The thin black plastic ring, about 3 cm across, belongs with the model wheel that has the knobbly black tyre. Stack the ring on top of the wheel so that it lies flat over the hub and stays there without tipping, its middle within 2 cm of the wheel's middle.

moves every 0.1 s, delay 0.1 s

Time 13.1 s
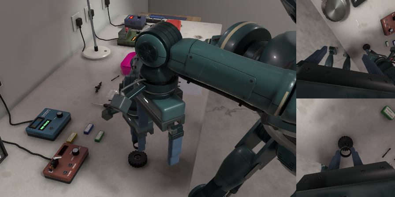C535 R493654404500600500454500589033e502615476 L504603354500600500453500588110e569559316

R499522499
R499523499
R500518499
R500513500
R500508500
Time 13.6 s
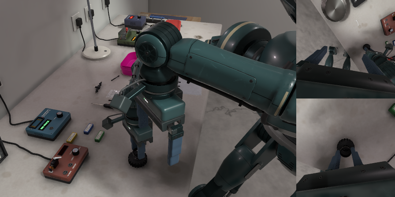C535 R492663403501600500454500589033e503619476 L504603354500600500453500588110e569559316

R500504500
hold
hold
R500500500500499500519
hold
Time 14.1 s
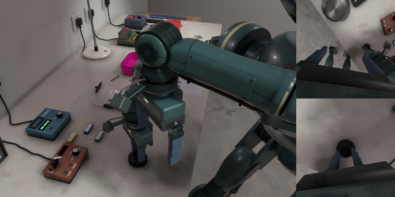C535 R492665403500600500454500589033e504619476 L504603354500600500453500588110e569559316

hold
hold
R500498500500501500508
R500488500
R500475500
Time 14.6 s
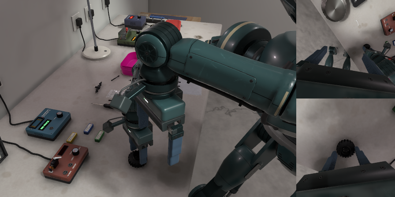C535 R492664404500600500454500589060e503618476 L504603354500600500453500588110e569559316

R500461500
R500453500e493475497
R499452500e492461497
R499458500e494459498
R500474500e498477501
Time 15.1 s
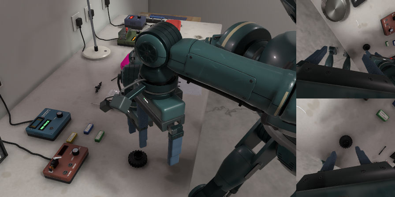C535 R492641403500600500454500589060e500603475 L504603354500600500453500588110e569560317

R500491501500500500500e500494501
Re500499500
hold
hold
hold
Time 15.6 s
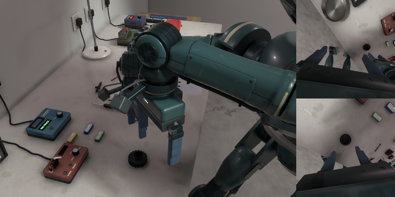C535 R492637404500600500454500589060e500601475 L504603354500600500453500588110e569559317

hold
hold
hold
hold
hold
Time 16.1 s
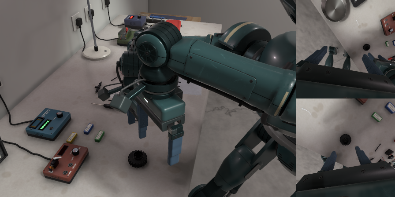C535 R492637404500600500454500589060e500601475 L504603354500600500453500588110e569559317

hold
hold
hold
hold
hold
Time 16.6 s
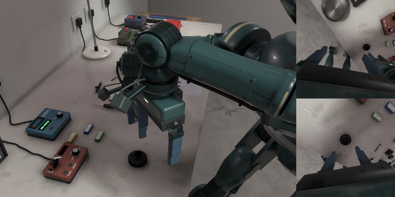C535 R492637404500600500454500589060e500601475 L504603354500600500453500588110e569559317

done
